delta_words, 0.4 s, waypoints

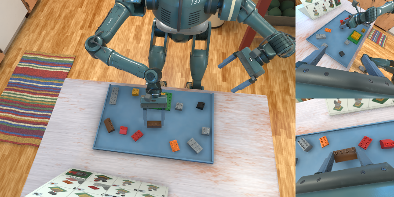R -29 918 398, -2 68 -73, -100 0 3, 63. L 268 757 514, -74 64 -20, -27 -1 96, 110. Base. Camera 1735, -5 87 49, 100 6 0

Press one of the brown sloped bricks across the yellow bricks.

R right 14 up 18 away 103 cw 5 close 10 L right 0 B500500500
